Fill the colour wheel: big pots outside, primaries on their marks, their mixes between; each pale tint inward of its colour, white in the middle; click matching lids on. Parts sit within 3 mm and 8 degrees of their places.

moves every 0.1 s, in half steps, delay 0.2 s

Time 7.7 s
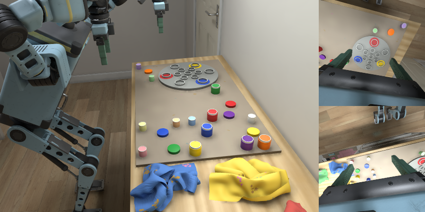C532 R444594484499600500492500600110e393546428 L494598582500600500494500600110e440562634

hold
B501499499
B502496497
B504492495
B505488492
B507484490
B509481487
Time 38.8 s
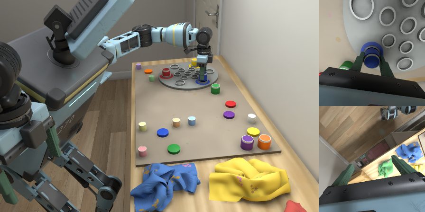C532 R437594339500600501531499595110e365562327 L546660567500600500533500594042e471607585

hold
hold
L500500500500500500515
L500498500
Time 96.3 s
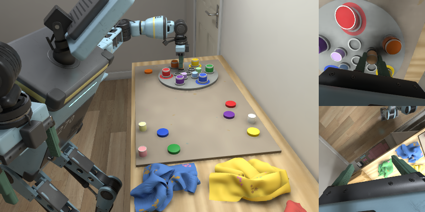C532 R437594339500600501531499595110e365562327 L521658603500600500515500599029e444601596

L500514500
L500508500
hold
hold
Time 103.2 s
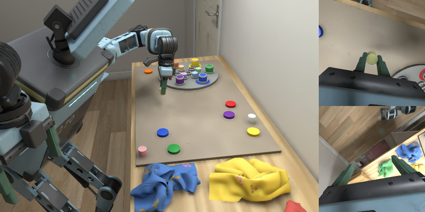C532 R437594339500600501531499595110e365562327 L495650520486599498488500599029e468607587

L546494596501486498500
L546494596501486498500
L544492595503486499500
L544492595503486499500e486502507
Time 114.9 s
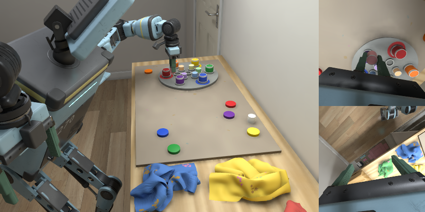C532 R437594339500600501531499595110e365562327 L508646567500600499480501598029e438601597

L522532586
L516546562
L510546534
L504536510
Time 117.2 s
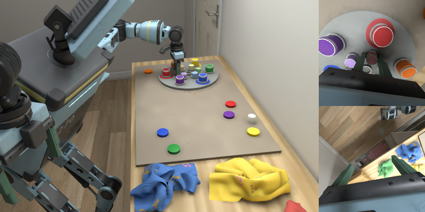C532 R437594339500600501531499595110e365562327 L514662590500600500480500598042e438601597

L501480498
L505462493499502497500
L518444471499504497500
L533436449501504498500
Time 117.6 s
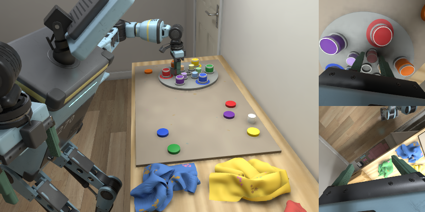C532 R437594339500600501531499595110e365562327 L514659589501600500480500598043e438601597

L547454426501504496500
L556480413501504496500
L558498407501504496500
L559506405500504496500
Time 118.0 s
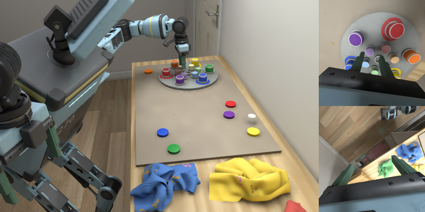C532 R437594339500600501531499595110e365562327 L522648577504600500483501599043e444602596

L559508405500504496500
L558508407500504496500
L558506407500504496500e579512458
L559506405501504496500e580506450
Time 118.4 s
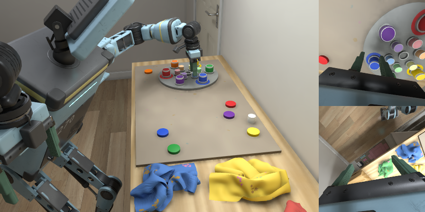C532 R437594339500600501531499595110e365562327 L537649554507600500486501599043e465606589

L559506405501504496500e575508446
L558508407500504496500e573508441
L558508407500504496500
L558506407500504494500
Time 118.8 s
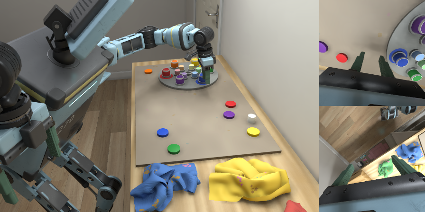C532 R437594339500600501531499595110e365562327 L548650536509600500489500599043e478607580

L558506407500504494500
L558506407500504496500
L558506407501504496500
L558506407502504494500e548492411
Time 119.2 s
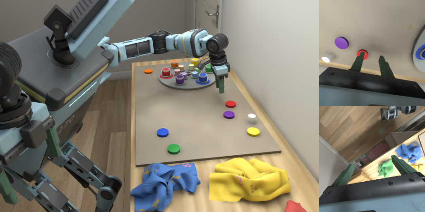C532 R437594339500600501531499595110e365562327 L562652513512599500492501600043e496610560

L556506406500506494500e543492407
L558504407500506494500
L557508411
L553512415500502496500
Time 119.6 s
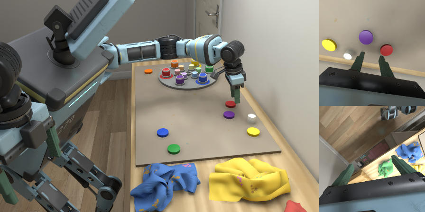C532 R437594339500600501531499595110e365562327 L575653493515599500496500600043e506609539

L540516436500502496500
L527516459501502496500
L516514482
L507510492
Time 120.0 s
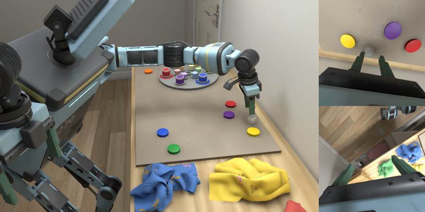C532 R437594339500600501531499595110e365562327 L583656479517599500497500600043e509609522

hold
hold
hold
hold
hold
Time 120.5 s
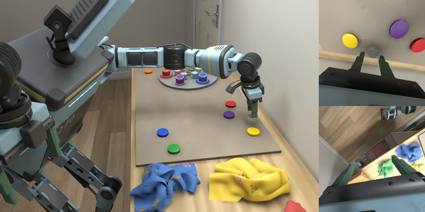C532 R437594339500600501531499595110e365562327 L585658477517598500497500600043e509609517

L499500502
hold
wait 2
L501514503
L501528503
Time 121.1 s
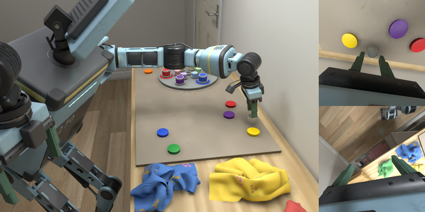C532 R437594339500600501531499595110e365562327 L584658477517598500497500600043e509609517

L501532503
L502528501
L500518500
L500508500
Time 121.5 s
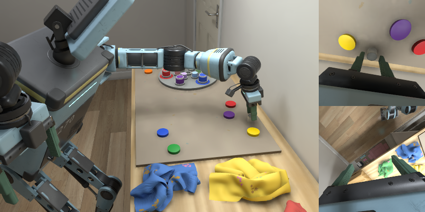C532 R437594339500600501531499595110e365562327 L585663478517598501497500600043e509612517

hold
hold
hold
L500500500500500500460
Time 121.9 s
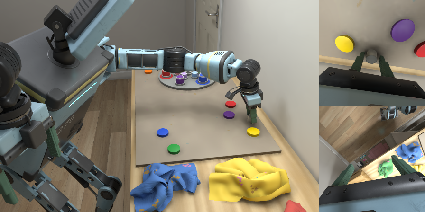C532 R437594339500600501531499595110e365562327 L585665478517598500497500600043e509613517

L500500500500500500460
L500500500500500500460
hold
hold
L500500500500500500467
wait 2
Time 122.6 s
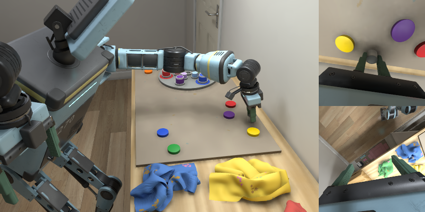C532 R437594339500600501531499595110e365562327 L585665478517598500497500600029e509613517

L499492502
L495476507
L488460525
L473452556e491480582
L462458580e483484607
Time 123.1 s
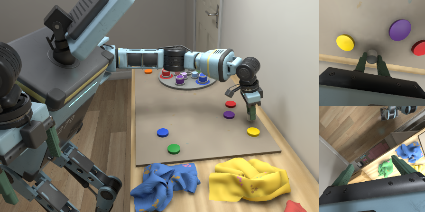C532 R437594339500600501531499595110e365562327 L583660480518598501497500600029e509611521

L453474591499500502500e472494614
L452486595e466500607
L453490597e460500600
L453492597499500502500e454500596
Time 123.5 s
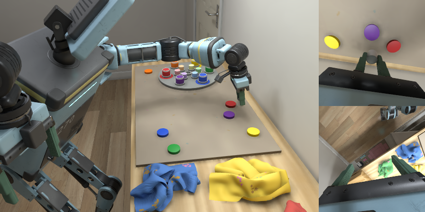C532 R437594339500600501531499595110e365562327 L574653499518598500497500600029e504609545

L451490597e449498590
L452488595e443494585
L454488596
L454490596
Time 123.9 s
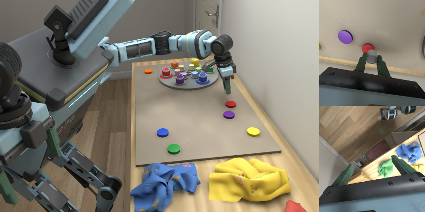C532 R437594339500600501531499595110e365562327 L564651520518598500497500600029e493609565

L453490597
L453490597
L454490596
L454490596
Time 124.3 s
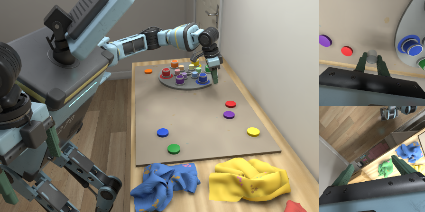C532 R437594339500600501531499595110e365562327 L555649539518598500497500600029e482608576

L454488596
L454488596
L453490597
L453492597
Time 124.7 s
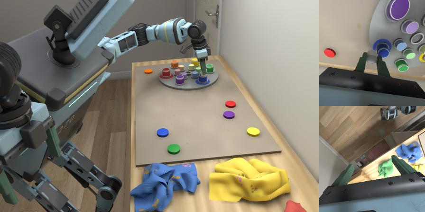C532 R437594339500600501531499595110e365562327 L545647559518598500497500600029e467606588

L452494595
L456508590
L461528581e447498515
L470542559
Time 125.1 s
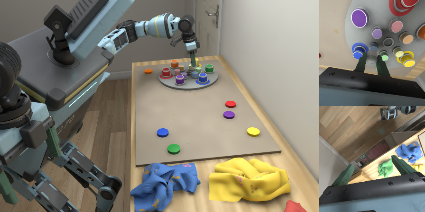C532 R437594339500600501531499595110e365562327 L534645580518598500498500600029e452603594

L483544532
L495536513
L499520502
L500508500
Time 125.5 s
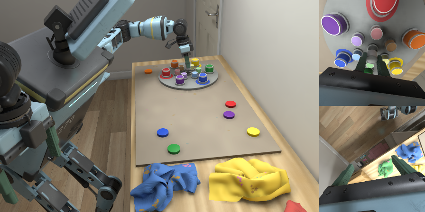C532 R437594339500600501531499595110e365562327 L529654591517598501498500600029e443602597

L500502500
hold
hold
L500512500
L500522500
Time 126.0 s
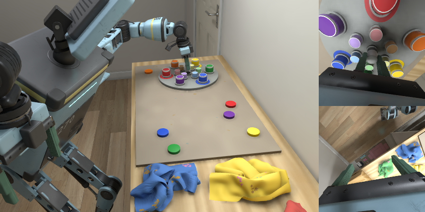C532 R437594339500600501531499595110e365562327 L529656591517598501497500600029e443602597

L500524500
L500522500
L500514500
L500506500
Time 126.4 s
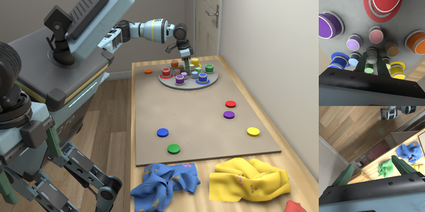C532 R437594339500600501531499595110e365562327 L529659591517598501497500600029e443602597

hold
L500504500
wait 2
L500502500500500500531
L500500500
hold
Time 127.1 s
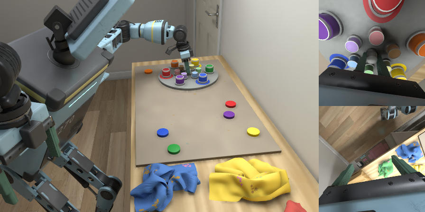C532 R437594339500600501531499595110e365562327 L529661591518598501497500600029e443602597

L500496500
L496480500499500502500
L488462504499500504500
L459450516500500506500
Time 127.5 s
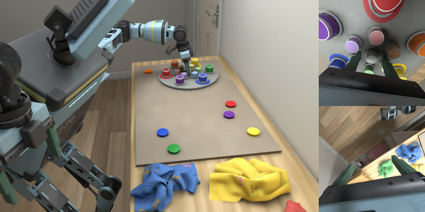C532 R437594339500600501531499595110e365562327 L529661591518598501497500600060e443602597

L427450527499500508500e441494509
L405466533499500508500e424494508
L395488536499500508500e414494505
L392502539500500511500
